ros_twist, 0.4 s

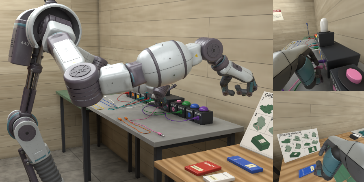R 583 -755 301, 30 36 -88, 76 -65 0, 10, tips 24 37 133, 26 80 135, 9 54 92. L 842 217 36, 46 22 -86, 7 -97 -21, 6, tips 25 -39 133, 27 -76 135, 9 -55 81. Base. Camera -357 -1733 553, 45 88 -17, 89 -46 -1

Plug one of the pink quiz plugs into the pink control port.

right_twist: {linear: {x: 0.000, y: 0.000, z: 0.000}, angular: {x: 0.00, y: 0.00, z: 0.00}}
right_gripper: {position: 0.010}
right_thumb: {thumb_x: 0.000, thumb_y: 0.000, thumb_z: 0.000}
right_index: {index_x: 0.000, index_y: 0.000, index_z: 0.000}
right_middle: {middle_x: 0.000, middle_y: 0.000, middle_z: 0.000}
left_twist: {linear: {x: -0.013, y: 0.000, z: -0.003}, angular: {x: 0.00, y: 0.00, z: 0.00}}
left_gripper: {position: 0.010}
left_thumb: {thumb_x: -0.002, thumb_y: -0.007, thumb_z: 0.000}
left_index: {index_x: -0.001, index_y: 0.003, index_z: 0.000}
left_middle: {middle_x: 0.000, middle_y: 0.001, middle_z: 0.022}
cmd_vel: {linear: {x: 0.000, y: 0.000}, angular: {z: 0.000}}
